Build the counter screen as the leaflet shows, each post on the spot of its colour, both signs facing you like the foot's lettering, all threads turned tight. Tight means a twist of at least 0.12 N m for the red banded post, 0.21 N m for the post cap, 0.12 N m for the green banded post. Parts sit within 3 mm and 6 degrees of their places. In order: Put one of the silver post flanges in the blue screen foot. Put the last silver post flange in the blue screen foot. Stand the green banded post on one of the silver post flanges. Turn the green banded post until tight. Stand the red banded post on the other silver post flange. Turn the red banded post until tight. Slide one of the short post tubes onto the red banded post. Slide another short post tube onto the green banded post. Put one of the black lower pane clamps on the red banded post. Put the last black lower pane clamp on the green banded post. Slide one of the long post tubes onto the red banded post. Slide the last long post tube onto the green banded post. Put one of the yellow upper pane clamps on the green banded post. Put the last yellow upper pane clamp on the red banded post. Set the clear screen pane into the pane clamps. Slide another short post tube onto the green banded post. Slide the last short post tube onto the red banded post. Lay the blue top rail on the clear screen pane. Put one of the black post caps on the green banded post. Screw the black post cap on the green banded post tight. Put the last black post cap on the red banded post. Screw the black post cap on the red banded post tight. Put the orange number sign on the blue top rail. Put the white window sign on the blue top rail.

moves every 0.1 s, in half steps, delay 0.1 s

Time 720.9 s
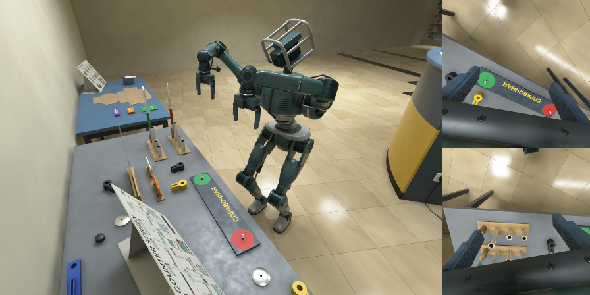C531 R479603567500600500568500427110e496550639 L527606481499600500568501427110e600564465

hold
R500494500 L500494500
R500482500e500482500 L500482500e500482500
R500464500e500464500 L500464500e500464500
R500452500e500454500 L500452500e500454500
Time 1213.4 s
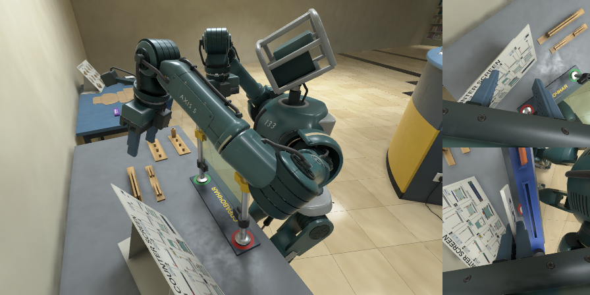C531 R499570406500600500589500545003e501532480 L452566366464592515537499593054e523556320

R540522506486500493500
R536520506487500495500
R523512503492498497500
R509504500497500497500
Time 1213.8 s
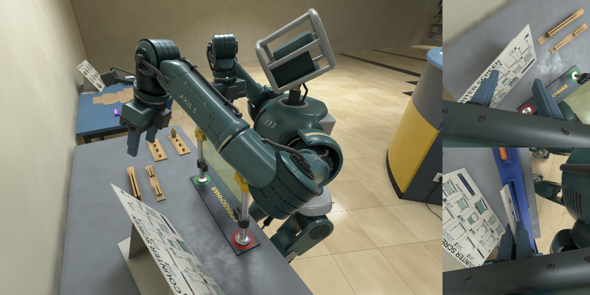C531 R506574407504600491589500545003e498533486 L452566366464592515537499593054e523556320

R500500500499500498500
hold
hold
R500504500
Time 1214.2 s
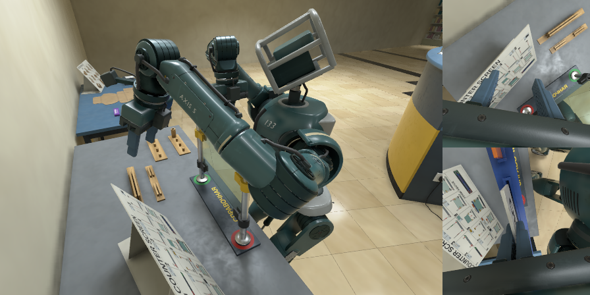C531 R507575407505599490589500546003e498534487 L452566366464592515537499593054e523556320

R500510500
R501516502e500498504
R500516500
hold
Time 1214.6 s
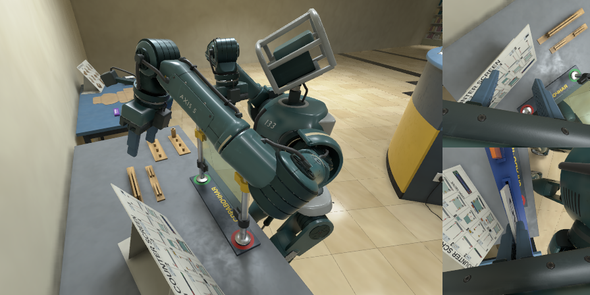C531 R507576407505599490589500546003e498534488 L452566366464592515537499593054e523556320

R500504500
hold
hold
R497498503
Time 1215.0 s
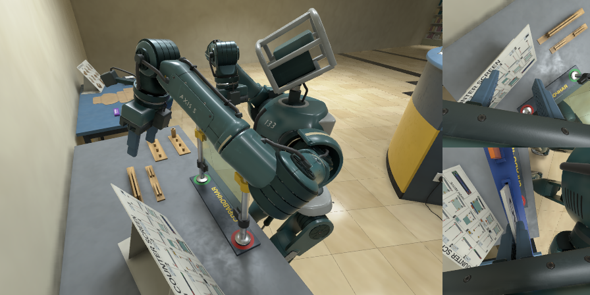C531 R507578407505599490589500546003e497534488 L452566366464592515537499593054e523556320

R495500509
R496502506503500503500
R499502503506500504500
R498504501509500505500
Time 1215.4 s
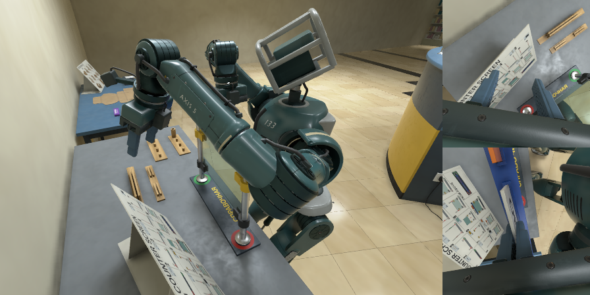C531 R507578408505599490589500546003e497534489 L452566366464592515537499593054e523556320

R498504501509500505500
R498504501509500505500
R498504501506500504500
R498504501506500504500
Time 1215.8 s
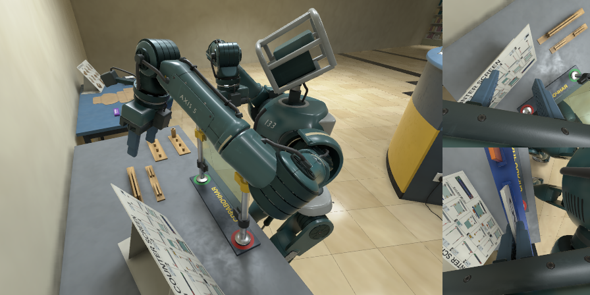C531 R507579408502600495589500546003e498533486 L452566366464592515537499593054e523556320

R500506500506500504500
R500510500
R499514498503500501500
hold
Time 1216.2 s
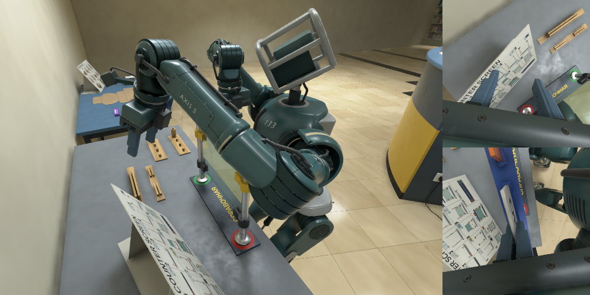C531 R507580408500600499589501546003e499533484 L452566366464592515537499593054e523556320

hold
R500508500
hold
hold
R499504498
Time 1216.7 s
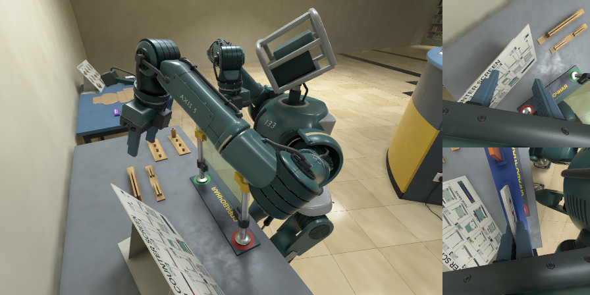C531 R507580407499600500589501546003e499533483 L452566366464592515537499593054e523556320

R499500498
hold
R500500500498500501531
hold
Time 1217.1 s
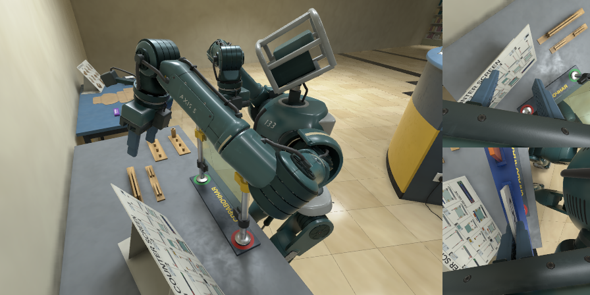C531 R507580407500600500589500546003e499533483 L452566366464592515537499593054e523556320

hold
hold
hold
hold
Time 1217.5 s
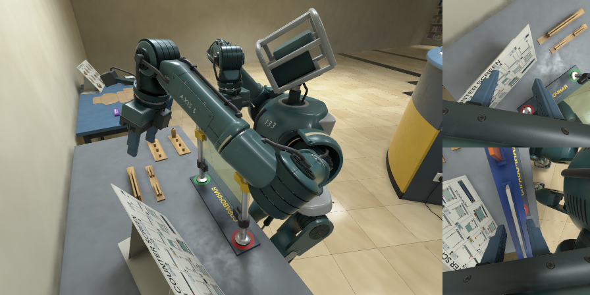C531 R507580407499600499589501546034e499533483 L452566366464592515537499593054e523556320

R500496500
R500474500e512492497
R500448500e519486494
R500436500e521484493
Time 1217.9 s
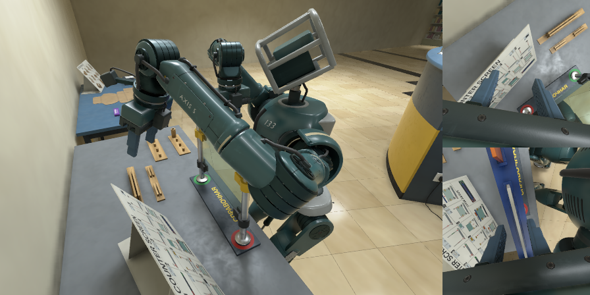C531 R507576407500600499589501545034e500532483 L452566366464592515537499593054e523556320

R500436500e518484492
R501438502e519486489
R499438503e520486486
R500436500e521486484
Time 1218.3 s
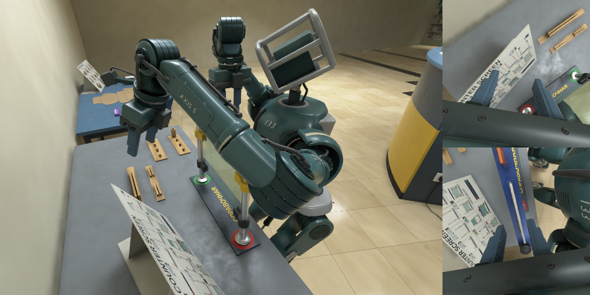C531 R507563408499600499589501545034e504529481 L452566366464592515537499593054e523556320

R500438500e522486481
R500462500e514492487
R500488500e506498495
hold
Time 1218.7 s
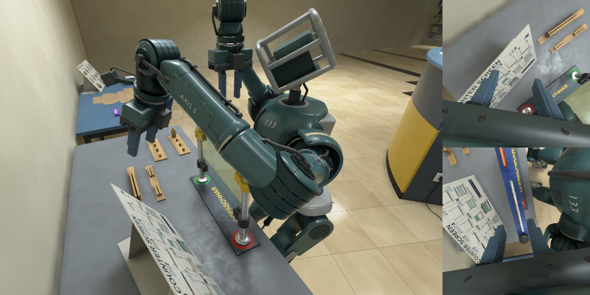C531 R507552407499600499589501545034e508527478 L452566366464592515537499593054e523556320

R500500500499500498500
hold
R498506501
R497532499
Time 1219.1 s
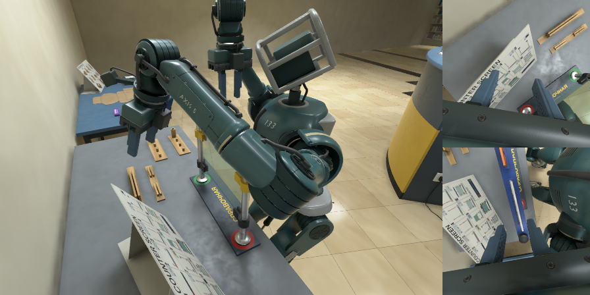C531 R507552407500600499589500545034e508527478 L452566366464592515537499593054e523556320

R497558497
R494572496e478514514
R495572498e480512514
R497560499
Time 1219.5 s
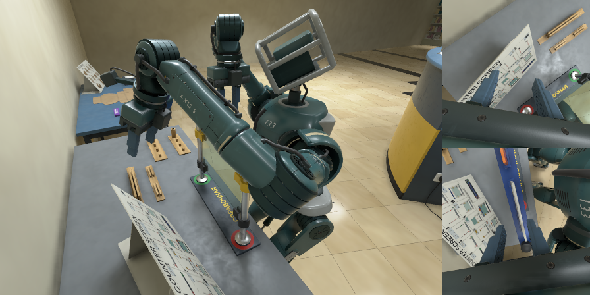C531 R506565407500600499589500545034e504529481 L452566366464592515537499593054e523556320

R499546498
R498528496
R497514497
R495506498
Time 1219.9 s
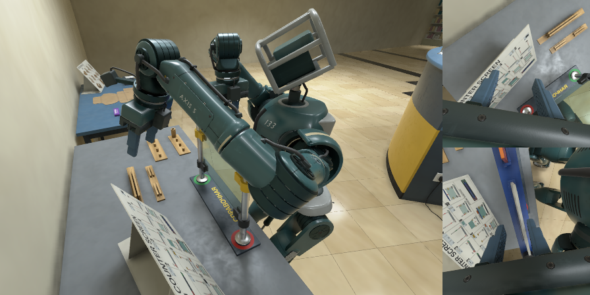C531 R506573407500600499589500545034e501532482 L452566366464592515537499593054e523556320

R492504497
R491500495
R494500496
R501498502
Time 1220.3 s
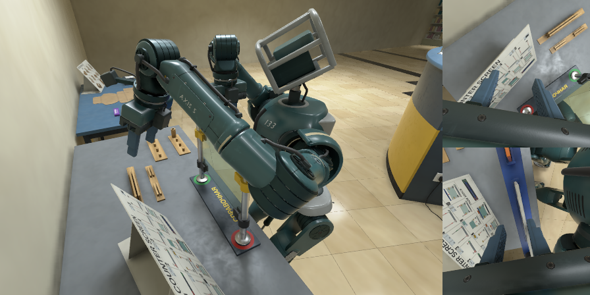C531 R504574406500600499589500546034e500532481 L452566366464592515537499593054e523556320

R509492505
R511478504
R506464504
R503446503e523482492
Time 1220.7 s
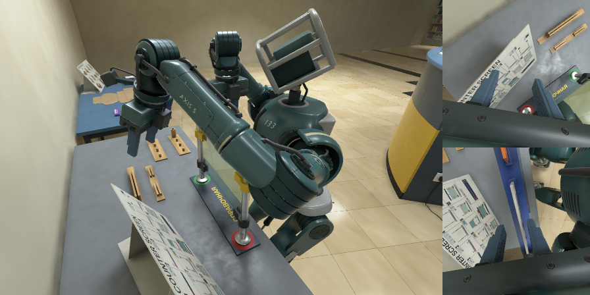C531 R505571407500600499589500546034e501532482 L452566366464592515537499593054e523556320

R501428502e531478486
R500418500e531480477
R500420500e528484474
R501450502
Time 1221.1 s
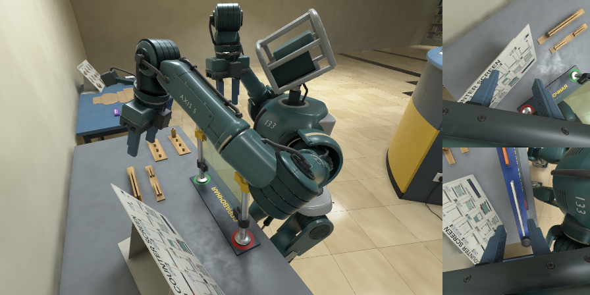C531 R506555407500600499589500545034e506528479 L452566366464592515537499593054e523556320

hold
R500500500
hold
hold
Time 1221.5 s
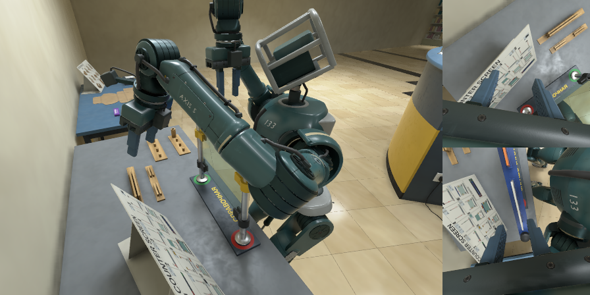C531 R506551407500600499589500545034e509527477 L452566366464592515537499593054e523556320

hold
hold
hold
hold
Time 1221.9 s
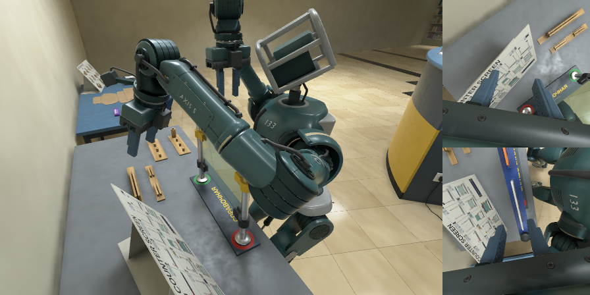C531 R506551407500600499589500545034e509527477 L452566366464592515537499593054e523556320

hold
hold
hold
hold
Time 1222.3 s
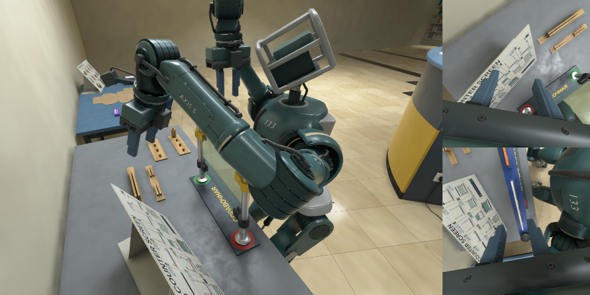C531 R506551407500600499589500545034e509527477 L452566366464592515537499593054e523556320

done
